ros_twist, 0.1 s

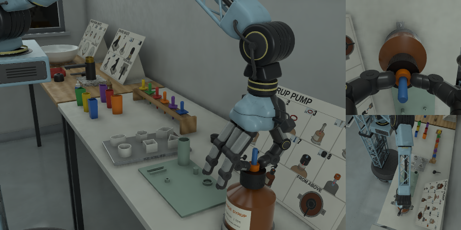R 516 -682 180, 0 2 -100, -99 10 0, 20, tips 0 -24 158, 30 95 176, 0 20 160, -30 98 175. Camera 40 -1246 576, 41 84 -36, 90 -44 0

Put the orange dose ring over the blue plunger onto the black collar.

twist: {linear: {x: 0.000, y: 0.000, z: 0.000}, angular: {x: 0.00, y: 0.00, z: 0.00}}
gripper: {position: 0.022}
thumb: {thumb_x: 0.000, thumb_y: 0.000, thumb_z: 0.000}
index: {index_x: 0.000, index_y: 0.000, index_z: 0.000}
middle: {middle_x: 0.000, middle_y: 0.000, middle_z: 0.000}
ring: {ring_x: 0.000, ring_y: 0.000, ring_z: 0.000}
